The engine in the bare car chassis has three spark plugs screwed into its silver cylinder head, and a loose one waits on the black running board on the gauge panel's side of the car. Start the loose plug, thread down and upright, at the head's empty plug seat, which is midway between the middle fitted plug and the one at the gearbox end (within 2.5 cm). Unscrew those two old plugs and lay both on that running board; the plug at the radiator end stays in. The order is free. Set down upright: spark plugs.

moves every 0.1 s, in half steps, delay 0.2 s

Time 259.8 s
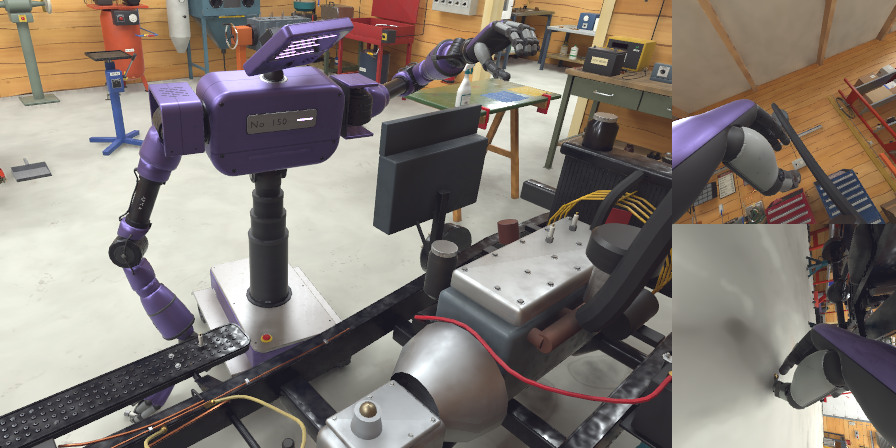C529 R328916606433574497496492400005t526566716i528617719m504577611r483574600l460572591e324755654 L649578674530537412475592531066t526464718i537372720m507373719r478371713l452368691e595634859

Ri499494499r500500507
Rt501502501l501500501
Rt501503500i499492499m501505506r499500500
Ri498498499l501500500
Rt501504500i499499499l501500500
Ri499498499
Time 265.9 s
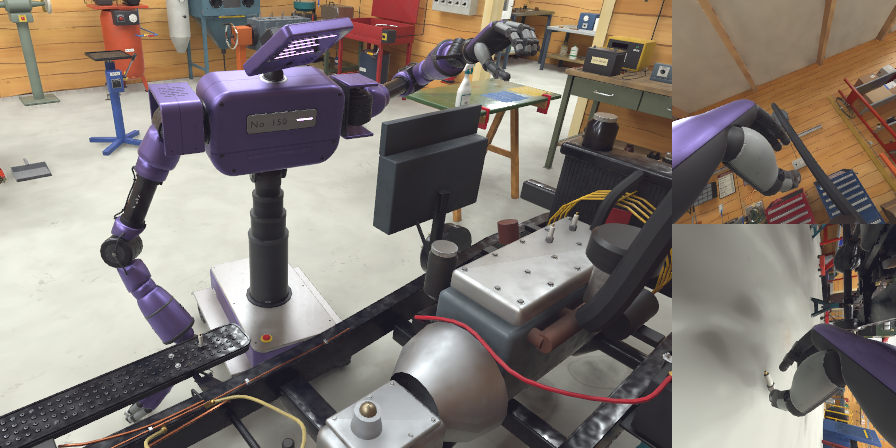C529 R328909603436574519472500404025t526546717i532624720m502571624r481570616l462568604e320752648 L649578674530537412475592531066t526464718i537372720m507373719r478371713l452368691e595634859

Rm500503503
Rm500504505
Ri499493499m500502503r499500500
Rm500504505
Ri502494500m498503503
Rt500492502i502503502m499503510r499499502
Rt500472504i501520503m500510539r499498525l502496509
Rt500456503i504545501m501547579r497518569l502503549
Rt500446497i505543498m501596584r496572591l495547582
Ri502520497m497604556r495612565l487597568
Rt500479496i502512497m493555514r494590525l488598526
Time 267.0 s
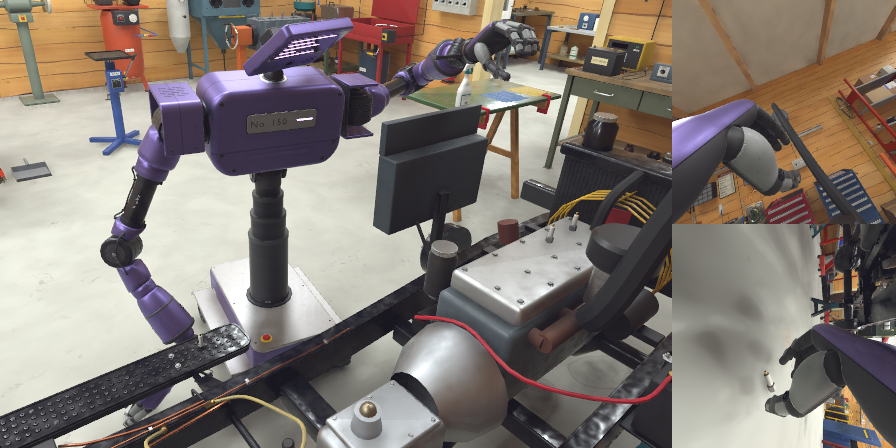C529 R328909603436574519472500404091t526511722i540666722m510589687r481575668l465564638e320752648 L649578674530537412475592531066t526464718i537372720m507373719r478371713l452368691e595634859

Ri500507498m499526500r502544500l494565492
Ri498504498m501512499r502513498l500523492
Ri498501500m503510499r503505499l500511495
Rt500507502i498496501m503500500r501501499l500501500
Rt500515502i499487501m502489500r501490500l500493503
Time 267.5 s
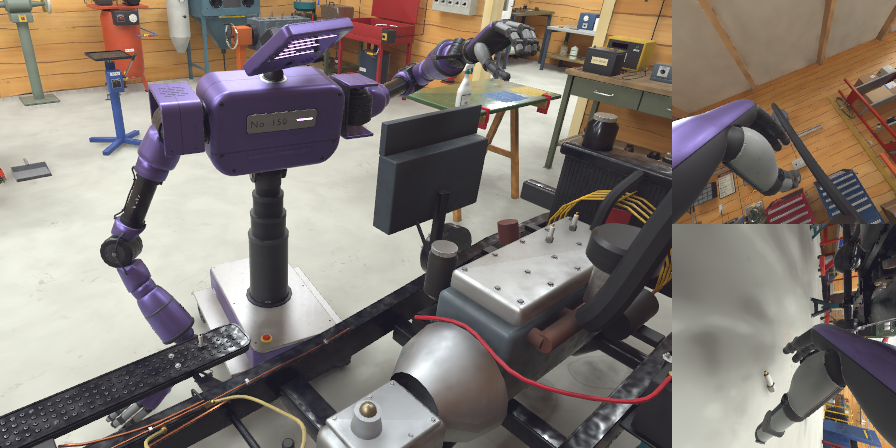C529 R328909603436574519472500404168t526481716i540682718m502682719r476682713l451676683e320752648 L649578674530537412475592531066t526464718i537372720m507373719r478371713l452368691e595634859

Rt500516501i499484501m502488500r501489500l500491504
R500500500t500511500i499489500m501489500r501488500l500497502
R500500500499502501500t500509499i499489500m501488500r500489500l500497502
Rt500512500i499488500m501488500r500489500l501491504
Rt500512500i499489500m501488500r500489500l501493503
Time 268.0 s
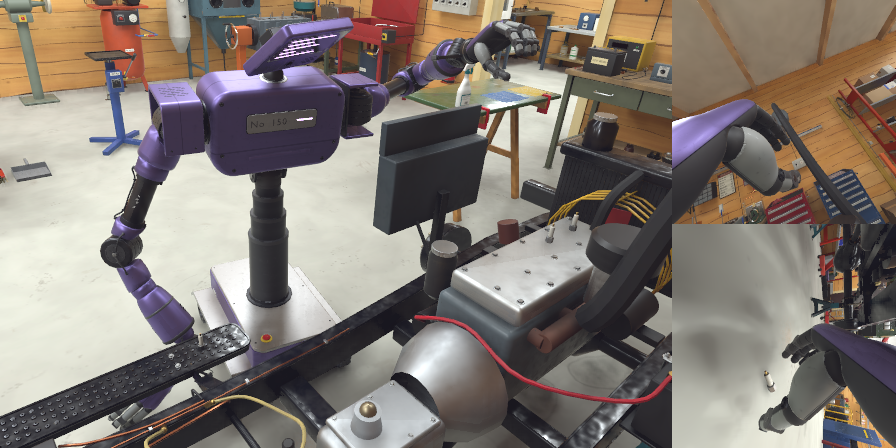C529 R328909603436574519472500404143t526499718i538666720m505670719r478670713l451671685e320753649 L649578674530537412475592531066t526464718i537372720m507373719r478371713l452368691e595634859

R500500497499502501500t500513500i500489500m501488500r500489500l501492503
R501500499t500511500i500489500m501488500r500488500l500491503
R503500500499502501500t500510500i500489500m501488500r500488500l500483503
R500500500497504500500t500509500i499488500m500488500r500488500l500484501
R500500500497504500500t500509500i500488500m500488500r500488500l500489500
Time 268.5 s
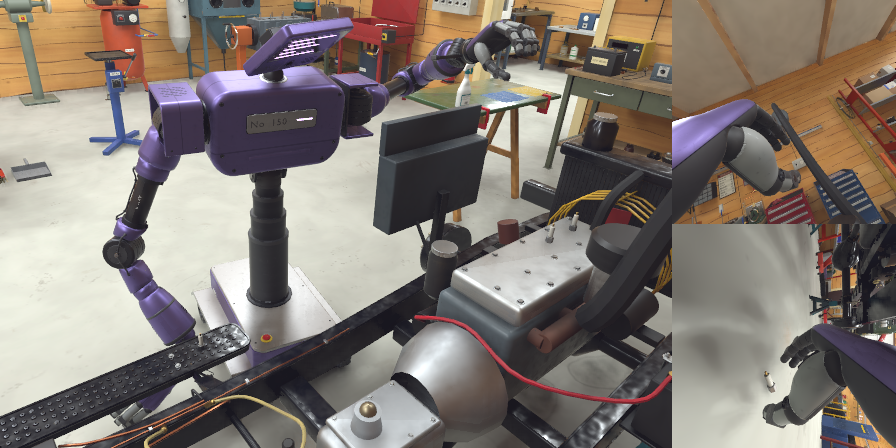C529 R328909603435573520470499405104t526518718i537646720m507649719r478651713l452657691e322753649 L649578674530537412475592531066t526464718i537372720m507373719r478371713l452368691e595634859

R500500500499502501500t500509500i500488500m500488500r500488500l500490499
R503500500499502501500t500509500i500488500m500488500r500488500l500489500
R501500499497504503500t500509500i500487500m500488500r500488500l500488500
R500500500497504503500t500509500i500487500m500488500r500488500l500488500
R500500500497504503500t500510500i500488500m500488500r500487500l500488500
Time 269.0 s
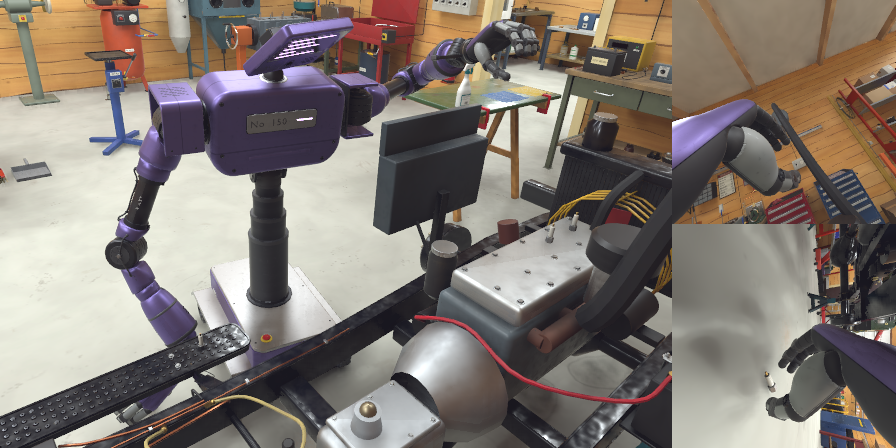C529 R328909603435573520467497406071t526531718i537627720m507630719r478631713l452634691e325755649 L649578674530537412475592531066t526464718i537372720m507373719r478371713l452368691e595634859

R501502501499504501500t500510500i500494500m500489500r500488500l500488500
R503502500499504501500t500510500i500496500m500495500r500494500l500495500
R501500499497504503500t500500499i500498500m500499500r500496500l500496500
R501500499497504503500t501508498i500494498m500497499r500499500
R501500499497504503500t500504500i500499500m500498500
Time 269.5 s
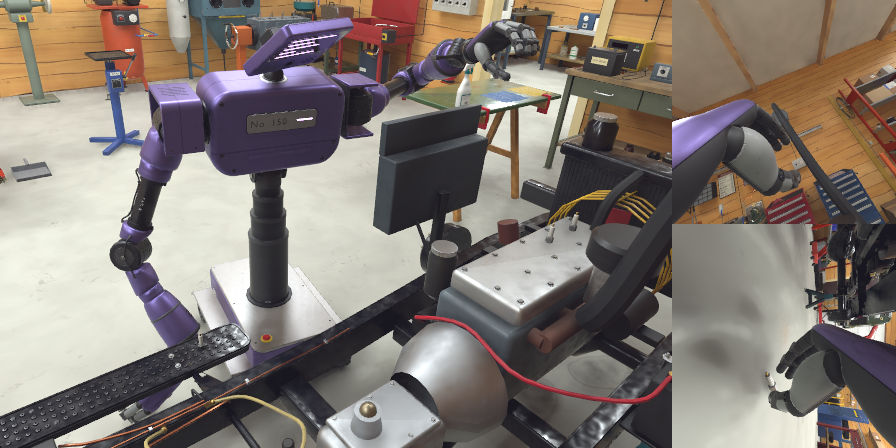C529 R329910603434572522463494407042t526546718i537613720m507614719r478615713l452619691e329756649 L649578674530537412475592531066t526464718i537372720m507373719r478371713l452368691e595634859

R501500499497504503500t500503501i500501500
R503500500499504501500t499501501
R500500500499504501500
R499500499497504503500
R501502499497506503500t500501500
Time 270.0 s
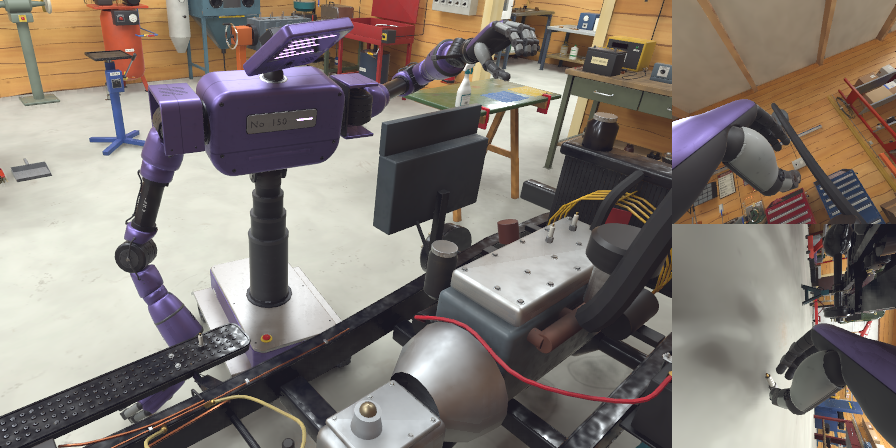C529 R329910603434571523459492409037t527549718i537612719m507613719r478614713l452617691e332757649 L649578674530537412475592531066t526464718i537372720m507373719r478371713l452368691e595634859

hold
R503500500499504501500
hold
R501500499497502503500
R499500499497504503500
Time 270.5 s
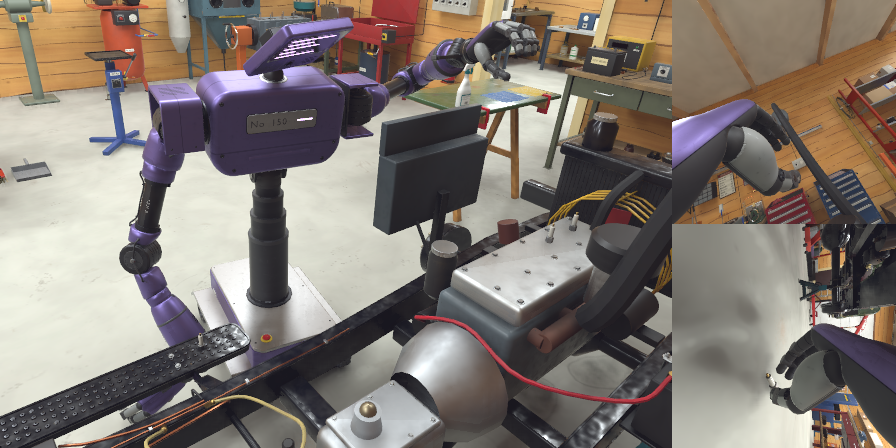C529 R329911603434570525455489411035t526551718i537612719m507613719r478614713l452617691e337759648 L649578674530537412475592531066t526464718i537372720m507373719r478371713l452368691e595634859

hold
R500500500499502501500
R500500503499502501500
R501500501499502501500
R501498499499502501500
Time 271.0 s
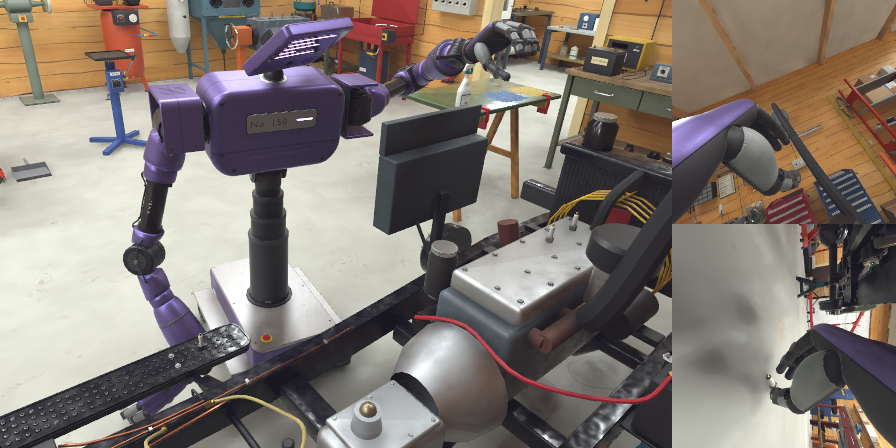C529 R329911602433569526453487413035t526551718i537612719m507613719r478614713l452617691e341760648 L649578674530537412475592531066t526464718i537372720m507373719r478371713l452368691e595634859

hold
R499498499500502500500
hold
hold
hold
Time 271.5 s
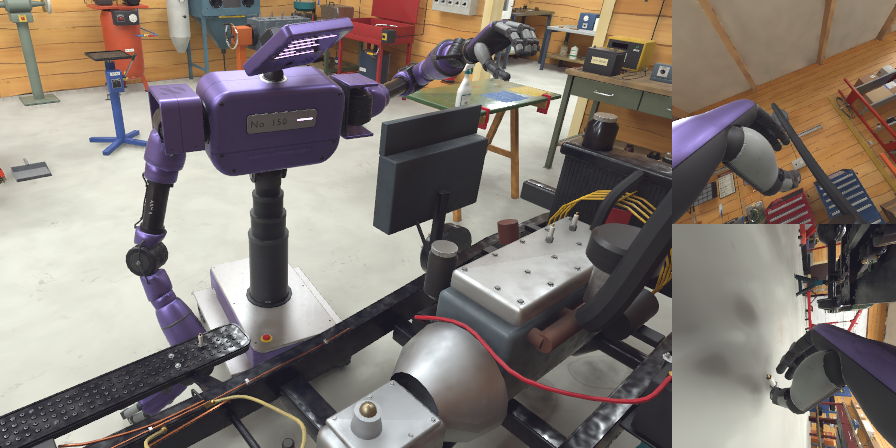C529 R329911602433569527452486414035t526551718i537612719m507613719r478614713l452617691e342760648 L649578674530537412475592531066t526464718i537372720m507373719r478371713l452368691e595634859

R496502499
R491508497500502500500
R491510497
R494510497499502499500
R496510499499502499500
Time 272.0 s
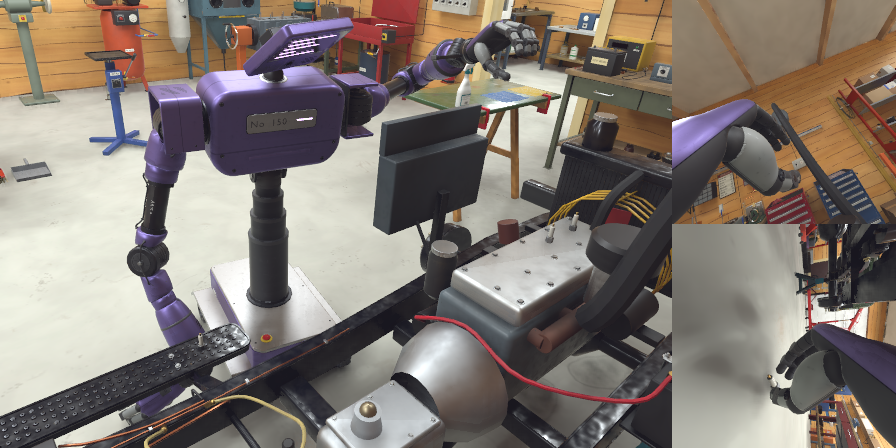C529 R328913602433569528450486414035t526551718i537612719m507613719r478614713l452617691e344761647 L649578674530537412475592531066t526464718i537372720m507373719r478371713l452368691e595634859

R496510499
R499510499
R499506501
R501504501
hold
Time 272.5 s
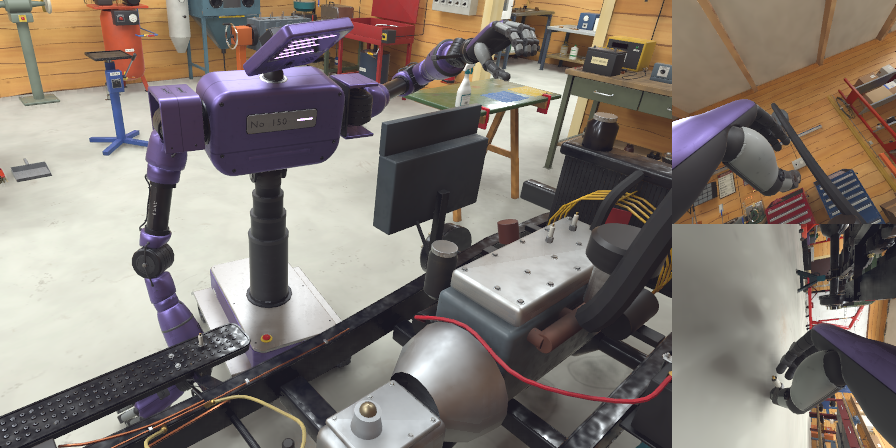C529 R327916601433569529449486415035t525551717i537612719m507613719r478614713l452617691e348761646 L649578674530537412475592531066t526464718i537372720m507373719r478371713l452368691e595634859

hold
R499498501t502503500i500496500m500495500r500495500l500496500
R499496501t502504500r500494500l500495500
Ri500495500m500495500r500494500l500495500
Rt501504500i500495500m500495500r500494500l500495500
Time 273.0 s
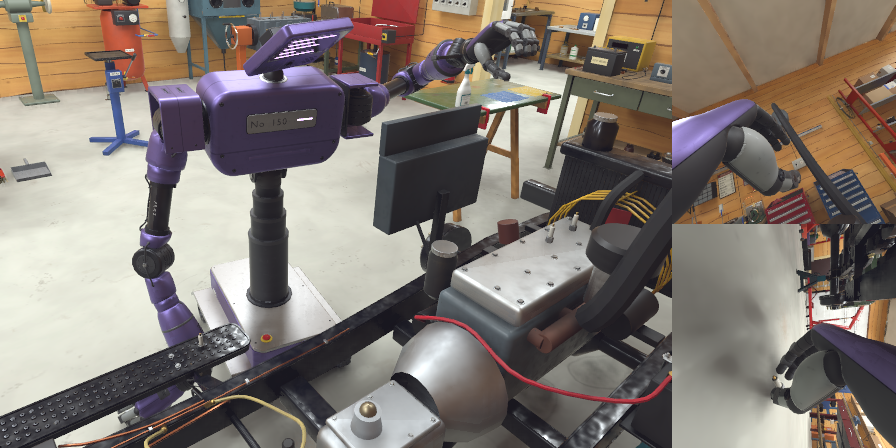C529 R327916602434569528449486415029t526554717i537609719m507609719r478610713l451614691e348761647 L649578674530537412475592531066t526464718i537372720m507373719r478371713l452368691e595634859

Rt500503500i500495500m500495500r500494500l500495500
Rt500503500i500495500m500494500r500494500l500495500
R500500500t500503500i500495500m500494500r500494500l501495500
Rt500504501i500494500m500494500r500494500l501495500
Ri500494500m500494500r500494500l500495500
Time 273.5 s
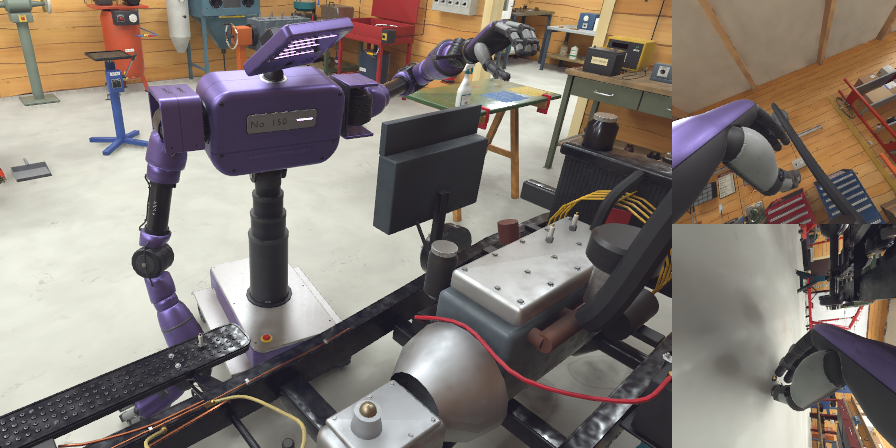C529 R327916601433569528450486415017t526559717i537603720m507601720r478601713l451606691e348761647 L649578674530537412475592531066t526464718i537372720m507373719r478371713l452368691e595634859

Rt500505500i500493499m500494499r500494500l500495500
Rt500507500i500491499m500494500r500495500l500495500
Ri500491499m500496500l500495500
Rt500506500i500492499l500496500
Rt500504498i500494497m500500499r500497500l500495500
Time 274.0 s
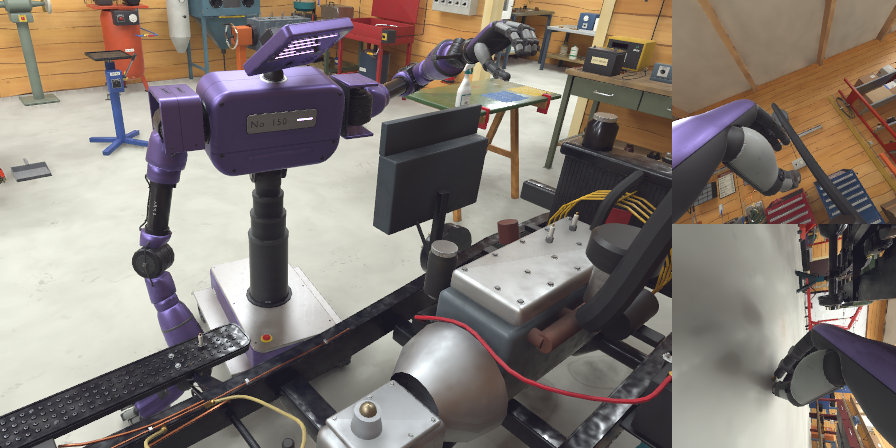C529 R327915601433569528450485415004t526565718i537599721m507592719r478593713l452599691e348761647 L649578674530537412475592531066t526464718i537372720m507373719r478371713l452368691e595634859

R502502504t501508497i500493497m500500499
R502500504t502511496i500490496m500499499
R502494504t502509497
R500490503t502509497i499489496m500498499r500499500l500499500
R499486501t502507498i499490497m500499500
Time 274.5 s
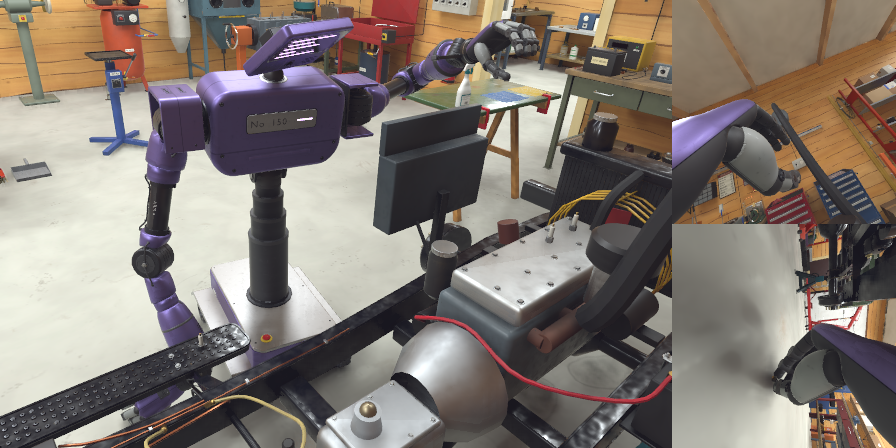C529 R327915601433569528450486415000t525569717i537598721m507591718r478589713l452593691e348761647 L649578674530537412475592531066t526464718i537372720m507373719r478371713l452368691e595634859

R496488502503500497500t503509498m500499500
R494490503504498493500i499490497
R492490506505498486500t503510497m500499500e438482497
R488488510508496480500t503510497i499489497m500499500
R488488510509496476500
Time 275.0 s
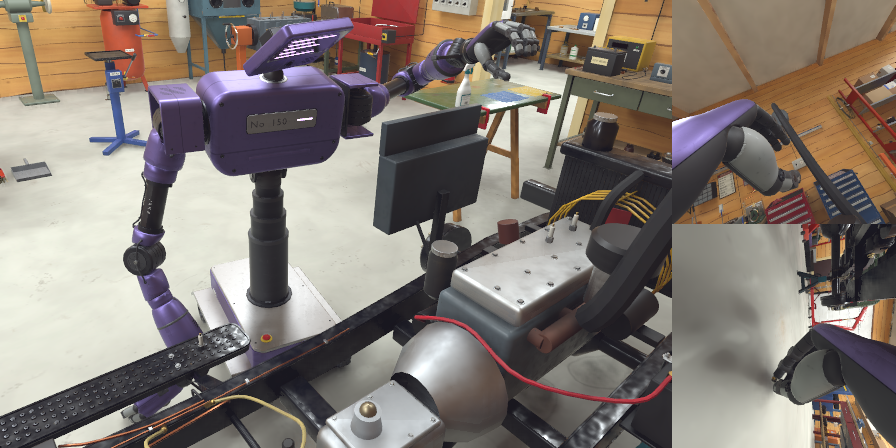C529 R327912602437572528450491414000t525569717i537597721m507589718r478588713l451592691e335758648 L649578674530537412476592531066t526464718i537372720m507373719r478371713l452368691e596634859

R489488512510494471500
R492486512510494468500
R495486512509494467500
R500486508506494467500
R502488510505494469500
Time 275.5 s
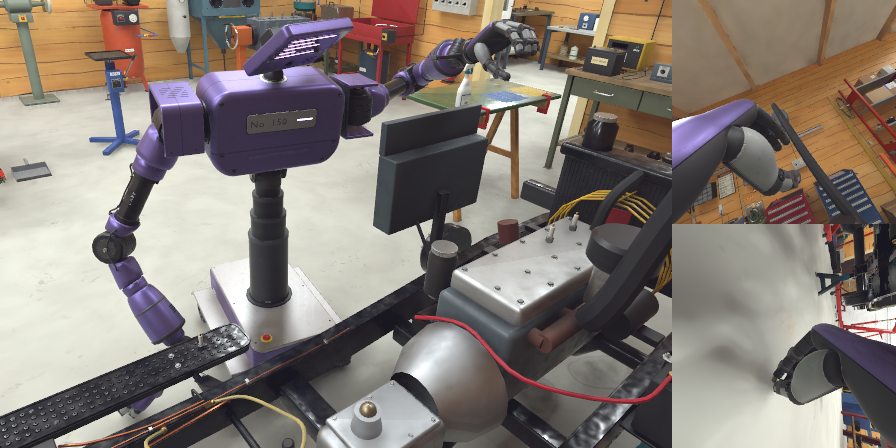C529 R326910606455584531456510411000t525569717i538597721m507588718r478588713l451592691e308747649 L649578674530537412476592531066t526464718i537372720m507373719r478371713l452368691e596635859

R506488508505494469500t504510497i498489496
R509488508505494469500e444452486
R509488505505494469500e449454485
R510490504502492469500e453456489
R512492505502492469500
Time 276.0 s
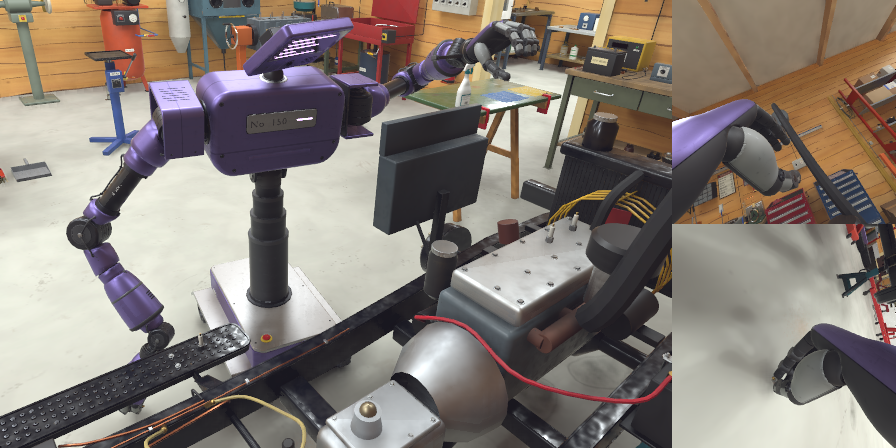C529 R329908608475591533466523409000t525569717i537597721m507588718r478588713l451592691e293736649 L649578674530537412475592531066t526464718i537372720m507373719r478371713l452368691e596635859

R513490501500492467500
R514490499499494469500
R515492498497492468500
R517494497496492469500t505510497
R514494497495492470500
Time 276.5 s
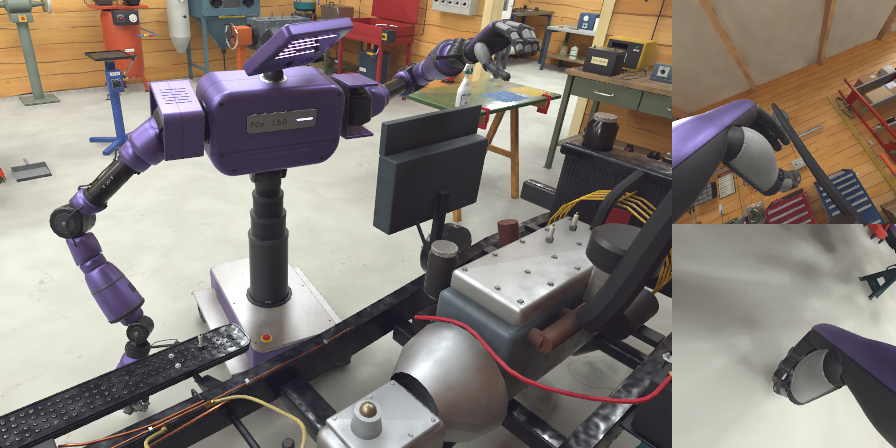C529 R335906608501595533484532407000t525569717i537597721m507588718r478588713l451592691e280723648 L649578674530537412476592531066t526464718i537372720m507373719r478371713l452368691e595634859

R515496495493492469500
R514498497493492469500
R514498494493492469500
R514500494492492471500
R511502494489494471500
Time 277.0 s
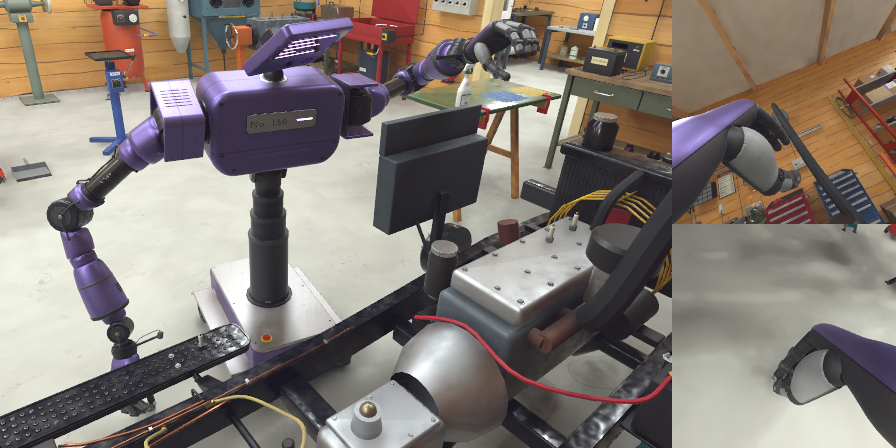C529 R341905607525592531503531405000t526568717i537597721m507588718r478588713l451592691e278722655 L649578674530538412475592531066t526464718i537372720m507373719r478371713l452368691e595634859

R510502495488494472500
R506504497489494474500
R507506496489494476500
R506506497491496481500
R504504498494498483500
